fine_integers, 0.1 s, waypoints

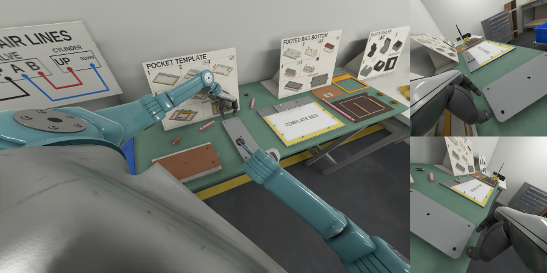R 446 30 31, 18 25 -95, 85 -52 2, 25, tips 15 19 124, 16 74 125, 6 44 74. L 587 262 31, -14 -27 -95, -85 52 -3, 24, tips 15 -20 124, 15 -74 125, 7 -43 74. Base. Head 38 54. Camera 114 45 536, 46 36 -81, 62 -78 0
44566,3034,3125,-25948,-14620,-4234,2456,1539,1912,12390,1558,7385,12512,635,4351,7448,58671,26206,3147,13961,-25083,2521,2416,1511,-1962,12431,1526,-7408,12523,666,-4348,7372,0,0,0,6688,9434

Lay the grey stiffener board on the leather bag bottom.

44582,2993,1983,-25872,-14742,-4246,2456,1558,1962,12396,1547,7373,12517,634,4351,7411,58653,26190,1989,14100,-24962,2443,2416,1521,-1933,12436,1527,-7449,12533,664,-4354,7300,-20,56,-9,6675,9417
